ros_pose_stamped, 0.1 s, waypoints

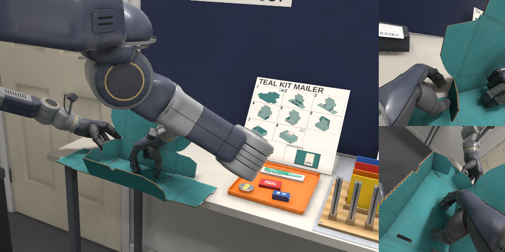R 438 -40 817, 4 0 -100, 8 100 0, 56, tips 15 13 124, 23 85 125, 7 83 125, -10 41 65, -21 40 58. L 500 127 835, -9 -79 -60, -99 12 0, 35, tips 14 -22 124, 23 -72 126, 6 -73 125, -10 -40 66, -21 -39 60. Base. Camera -469 -616 1344, 85 41 -33, 45 -89 5
right_pose: {position: {x: 0.4383, y: -0.0404, z: 0.8171}, orientation: {x: 0.042, y: 0.999, z: 0.001, w: 0.018}}
right_gripper: {position: 0.0556}
right_thumb: {thumb_x: 0.0152, thumb_y: 0.0134, thumb_z: 0.1238}
right_index: {index_x: 0.0230, index_y: 0.0846, index_z: 0.1250}
right_middle: {middle_x: 0.0065, middle_y: 0.0834, middle_z: 0.1250}
right_ring: {ring_x: -0.0098, ring_y: 0.0406, ring_z: 0.0649}
right_little: {little_x: -0.0210, little_y: 0.0396, little_z: 0.0581}
left_pose: {position: {x: 0.4998, y: 0.1271, z: 0.8351}, orientation: {x: 0.593, y: -0.670, z: 0.297, w: 0.334}}
left_gripper: {position: 0.0350}
left_thumb: {thumb_x: 0.0136, thumb_y: -0.0224, thumb_z: 0.1242}
left_index: {index_x: 0.0235, index_y: -0.0721, index_z: 0.1257}
left_middle: {middle_x: 0.0061, middle_y: -0.0726, middle_z: 0.1251}
left_ring: {ring_x: -0.0098, ring_y: -0.0404, ring_z: 0.0661}
left_little: {little_x: -0.0215, little_y: -0.0390, little_z: 0.0598}
base: {forward: 0.0000, left: 0.0000, turn_left: 0.000}

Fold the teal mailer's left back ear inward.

right_pose: {position: {x: 0.4378, y: -0.0446, z: 0.8037}, orientation: {x: 0.040, y: 0.999, z: -0.012, w: 0.018}}
right_gripper: {position: 0.0581}
right_thumb: {thumb_x: 0.0151, thumb_y: 0.0107, thumb_z: 0.1244}
right_index: {index_x: 0.0233, index_y: 0.0828, index_z: 0.1252}
right_middle: {middle_x: 0.0065, middle_y: 0.0829, middle_z: 0.1253}
right_ring: {ring_x: -0.0098, ring_y: 0.0407, ring_z: 0.0651}
right_little: {little_x: -0.0211, little_y: 0.0396, little_z: 0.0578}
left_pose: {position: {x: 0.5200, y: 0.0777, z: 0.8379}, orientation: {x: 0.594, y: -0.622, z: 0.354, w: 0.367}}
left_gripper: {position: 0.0369}
left_thumb: {thumb_x: 0.0152, thumb_y: -0.0212, thumb_z: 0.1244}
left_index: {index_x: 0.0235, index_y: -0.0722, index_z: 0.1257}
left_middle: {middle_x: 0.0062, middle_y: -0.0726, middle_z: 0.1258}
left_ring: {ring_x: -0.0099, ring_y: -0.0405, ring_z: 0.0664}
left_little: {little_x: -0.0215, little_y: -0.0390, little_z: 0.0602}
base: {forward: 0.0000, left: 0.0001, turn_left: 0.001}
